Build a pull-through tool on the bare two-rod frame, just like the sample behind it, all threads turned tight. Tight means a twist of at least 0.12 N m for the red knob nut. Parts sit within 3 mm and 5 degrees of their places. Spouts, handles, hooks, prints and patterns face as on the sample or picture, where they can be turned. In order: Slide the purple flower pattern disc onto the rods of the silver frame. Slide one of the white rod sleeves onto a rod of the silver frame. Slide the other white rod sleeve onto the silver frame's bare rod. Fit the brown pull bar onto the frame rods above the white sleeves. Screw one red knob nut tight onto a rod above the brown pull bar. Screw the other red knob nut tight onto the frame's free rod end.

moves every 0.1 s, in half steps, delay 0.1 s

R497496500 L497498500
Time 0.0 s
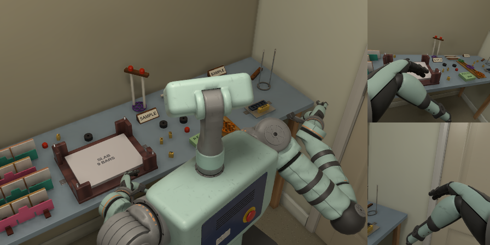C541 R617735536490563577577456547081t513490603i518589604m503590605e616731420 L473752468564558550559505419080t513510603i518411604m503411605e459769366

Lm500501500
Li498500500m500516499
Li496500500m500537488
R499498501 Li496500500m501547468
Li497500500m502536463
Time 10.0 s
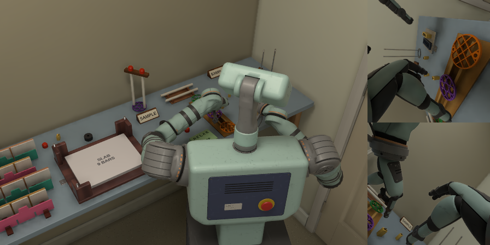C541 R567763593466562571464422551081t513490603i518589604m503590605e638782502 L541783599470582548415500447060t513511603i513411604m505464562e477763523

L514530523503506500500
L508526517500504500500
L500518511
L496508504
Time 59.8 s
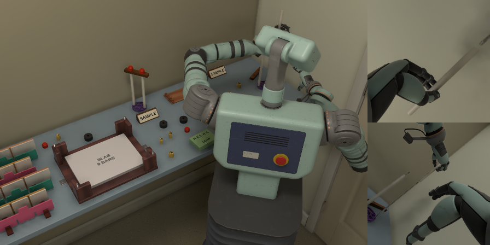C541 R632763629488562578481422559081t513490603i518589604m503590605e673782521 L613722669509497600400502509008t513474604i520453605m505453605e516723604

L500514497499500501500
L500514497
L497512497
L497506497
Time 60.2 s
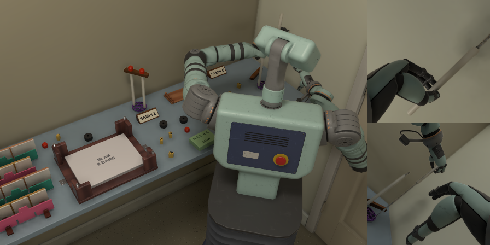C541 R632763630488562578481422559081t513490603i518589604m503590605e673782521 L613726668509498600400502509008t513474604i520453605m505453605e516725604

hold
hold
L497516497
L497540497
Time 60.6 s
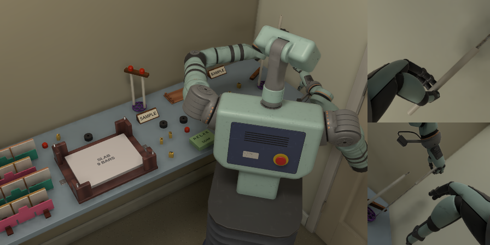C541 R632763629488562578481422559081t513490603i518589604m503590605e673782521 L613727668509498600400502509008t513474604i520453605m505453605e516726603

L499556499
L499564499e506546492
L497580497e507556487
L497592497e509570480
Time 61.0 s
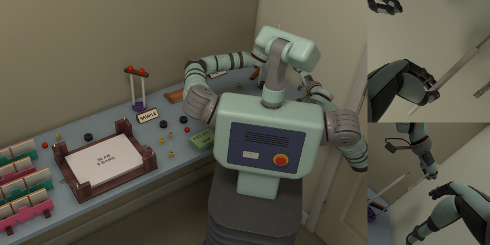C541 R632763630488562578481422559081t513490603i518589604m503590605e673782521 L613739668509498600400502509008t513474604i520453605m505453605e517735602

L499598496e514574475
L499596496e517568472
L499580499
L499562499
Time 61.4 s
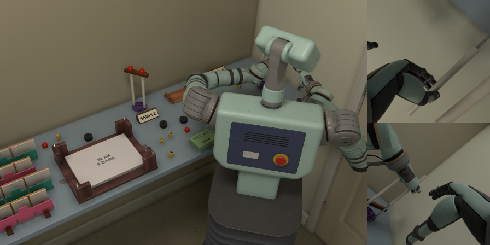C541 R632763630488562578481422559081t513490603i518589604m503590605e673782521 L613760668509498600400502509008t513474604i520453605m505453605e519750597

L497544497
L497530497
L499522496
L499520499
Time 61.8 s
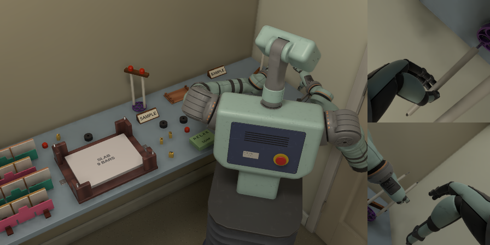C541 R632763629488562578481422559081t513490603i518589604m503590605e673782521 L613772668509498600400502509008t513474604i520453605m505453605e522757593

L499510499
hold
L497498497
hold
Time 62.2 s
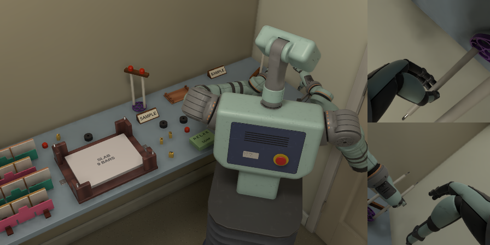C541 R632763629488562578481422559081t513490603i518589604m503590605e673782521 L613775668509498600400502509008t512474604i520453605m505453605e523759592

Lt500496499i500501500m500501499
Lt500499500m500501500
Lt500501500i500499500m500499500
Lt501502500m500499500
Lt501502500i500498500m500498500
Lt501502500i500497500m500497500
Lt500505500i500492500m500492500
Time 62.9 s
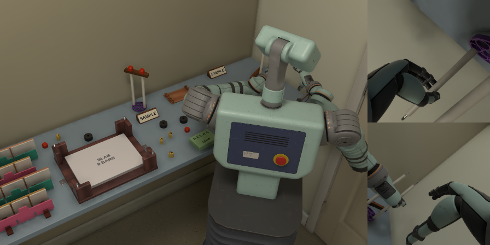C541 R632763630488562578481422559081t513490603i518589604m503590605e673782521 L613775668509498600400502509012t512476604i520452605m505451605e523759592

Lt500505500i500490500m500491500
Lt500503500
hold
hold
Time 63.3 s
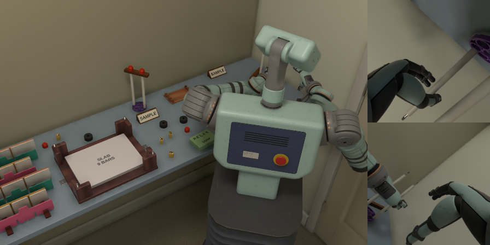C541 R632763629488562578481422559081t513490603i518589604m503590605e673782521 L613775668509498600400502509025t512480604i520442605m505442605e523759592

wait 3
L497490477
L495486458
L492482449
L489476449499498499500
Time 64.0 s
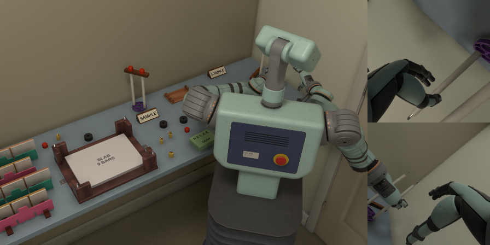C541 R632763630488562578481422559081t513490603i518589604m503590605e673782521 L612774664509498600400502509026t512481604i520441606m505441605e520760592

L485466462493496498500e472486508
L479452476486492497500
L469434491480488497500
R496494499 L463420502475484497500
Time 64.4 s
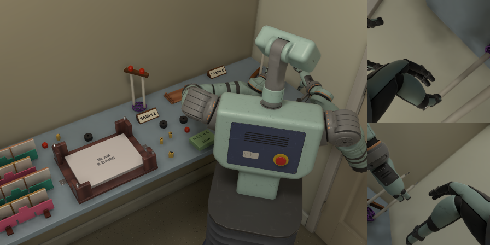C541 R632763629488562578481422559081t513490603i518589604m503590605e673782521 L609767656505504600400503505026t512481604i520441606m505441605e513758593

R482482498494496500500 L459414507470484498500
R462470498487492498500 L455416505469484497500e478432527
R438462499482492498500 L446422505469486497500
R418460499483496497500 L438430505469488500500
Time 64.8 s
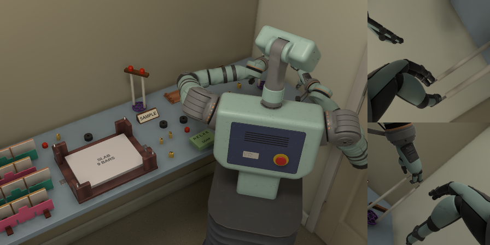C541 R628760629486565575479424562081t513490603i518589604m503590605e674780525 L600751657494524597400505493026t512481604i520441606m505441605e508745598

R404472493494508497500 L426436505467490501500
R398492487507520499500 L415444505466492502500
R407508479518522499500e395546490 L409454502466496502500
R421518471525518498500e437532472 L405464500467498504500
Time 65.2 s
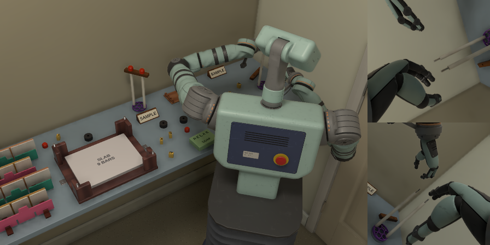C541 R609756629491569572482428567081t513490603i518589604m503590605e657784535 L584738658487547587401501484026t512481604i520441606m505441605e498731600

R438522462533506499500e469526460 L404476499467500504500
R452520460534494500500e491524450 L404486499469504502500
R467514463528484500500 L402500497470508504500
R478508466524480499500e515510461 L402508497470512504500
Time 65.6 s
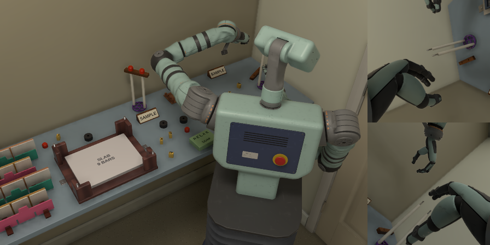C541 R594760622495551586485415550081t513490603i518589604m503590605e648791527 L563733658486565574401495486026t512481604i520441606m505441605e482720594

R486504474517484500500e512508469 L405520494470514504500
R493502482510488499500e510504482 L410530493473516504500
R499500490e507500493 L419538495476518504500
R501498496503498500500e501500499 L432538496477518503500
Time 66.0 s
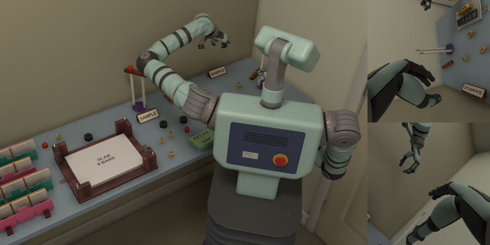C541 R589761617485540590479409536081t513490603i518589604m503590605e650792520 L542738657491579561400490498026t512481604i520441606m505441605e469717586

L451530495483514503500
L468518495490508501500
L487506496494504500500
L499500496
